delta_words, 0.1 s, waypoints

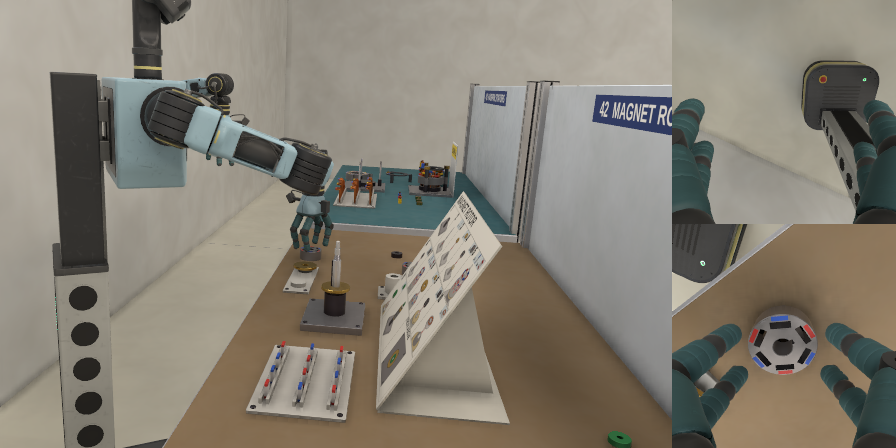R -47 421 1533, 0 100 -1, 61 0 79, 60, tips 19 -38 131, 19 38 131, -19 38 131, -19 -38 131. L -344 239 1787, 0 100 0, 43 0 -90, 112, tips 19 66 131, 19 -66 131, -19 -66 131, -19 66 131. Base. Camera 1314, 1 23 97, 100 -5 0

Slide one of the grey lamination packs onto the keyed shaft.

R left 1 down 10 near 1 ccw 1 open 1t500500500i500500500m500501500 L right 0 tipaway 0 B500500500
